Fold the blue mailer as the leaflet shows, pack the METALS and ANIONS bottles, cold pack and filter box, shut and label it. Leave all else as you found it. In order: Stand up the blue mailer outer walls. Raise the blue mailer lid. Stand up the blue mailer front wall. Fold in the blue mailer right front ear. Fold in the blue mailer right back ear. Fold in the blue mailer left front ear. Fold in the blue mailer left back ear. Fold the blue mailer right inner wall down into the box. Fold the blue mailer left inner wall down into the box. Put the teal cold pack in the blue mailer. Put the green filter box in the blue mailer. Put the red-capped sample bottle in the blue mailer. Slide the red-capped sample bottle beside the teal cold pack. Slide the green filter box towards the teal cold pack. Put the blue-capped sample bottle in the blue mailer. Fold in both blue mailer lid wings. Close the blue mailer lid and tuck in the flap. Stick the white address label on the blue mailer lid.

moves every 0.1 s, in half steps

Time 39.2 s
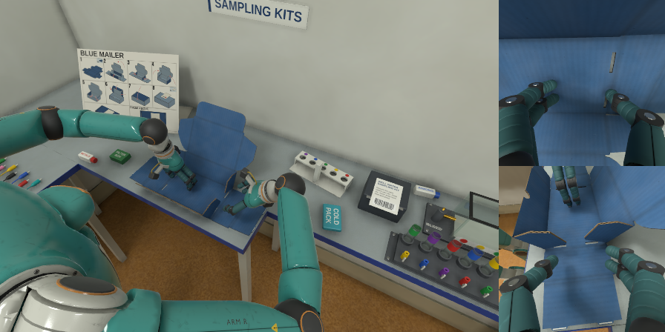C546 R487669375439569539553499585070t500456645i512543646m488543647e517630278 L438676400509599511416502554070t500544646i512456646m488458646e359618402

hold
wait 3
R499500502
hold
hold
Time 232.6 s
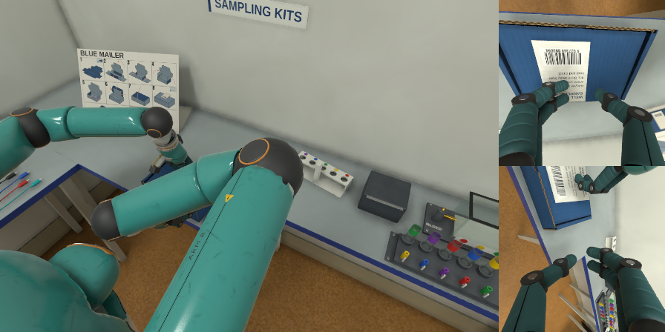C546 R464643350542567561543426551014t500484645i512515646m488515647e505569311 L443656391499597522415488551037t500528645i512473647m488473647e369601376

L471504452477496513500e497496501
L476510460480496512500
L485516473486498508500
L493524485
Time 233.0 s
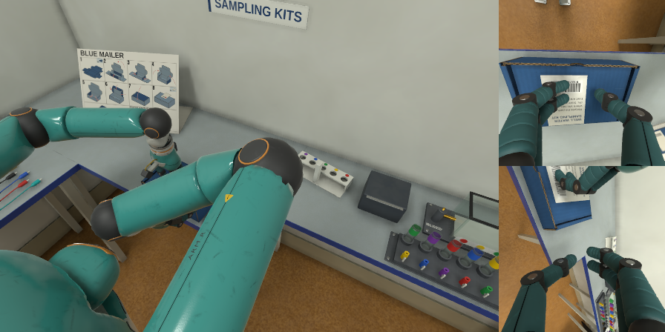C546 R464643350542567561543426551014t500484645i512515646m488515647e505569311 L438658382491599509415488551037t500528645i512474647m488473647e369602376

L497524494497500501500
L499518497
L500510500
L499502502i500499500
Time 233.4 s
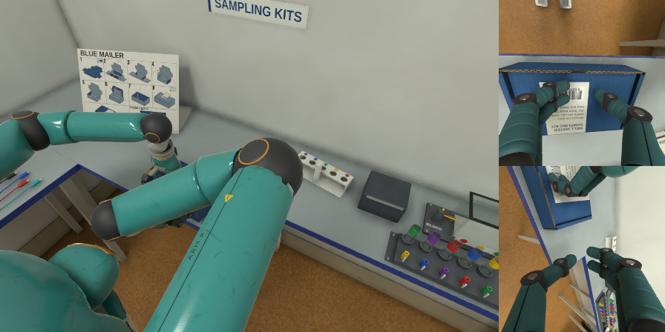C546 R464643350542567561543426551014t500484645i512515646m488515647e505569311 L438661381491599508415488551036t500528645i512475646m488474646e369603376

L495486504500500500500m500499500
L481472514498500492500
L461464529496498477500
L440470543491498466500
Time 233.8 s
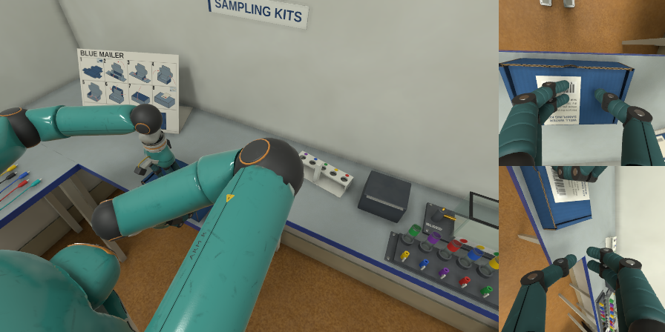C546 R464643350542567561543426551014t500484645i512515646m488515647e505569311 L435656384496600507414493551037t500528645i512473646m488473647e360601376

L426474551489498458500
L421474557489498453500
L421474557492498452500
L434478550493498459500
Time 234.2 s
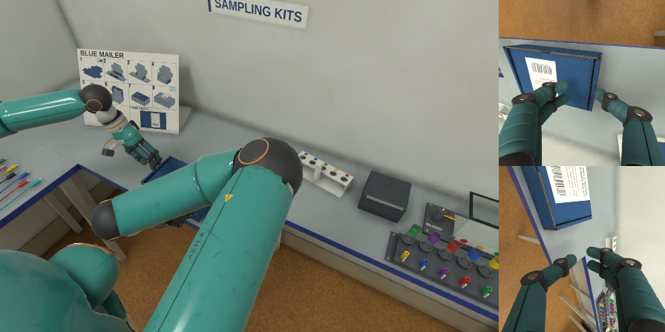C546 R464643350542567561543426551014t500484645i512515646m488515647e505569311 L418649396533594498417529548037t500527645i512473646m488473646e331598368

L452484538494498469500
L474492522496500482500
L491498509
hold
